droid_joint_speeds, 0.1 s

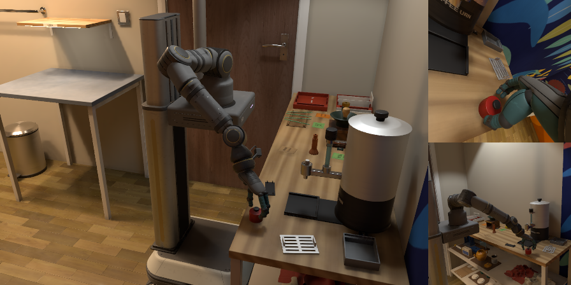R joints 109 75 55 98 66 -25 -125, 319 -435 36, 0 0 -100, 71 -70 0, 49, tips 13 10 104, 20 71 105, 5 72 105. Torso joints 579. Base. Camera 485 -1323 661, -28 86 -42, 95 31 -1

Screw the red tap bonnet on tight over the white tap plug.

[-0.01, -0.01, -0.01, 0.00, 0.00, 0.01, 0.02, 0.49, 0.000, 0.072, 0.000, 0.000, -0.039, 0.000, 0.000, -0.034, 0.000, 0.000, 0.000, 0.000, 0.00]
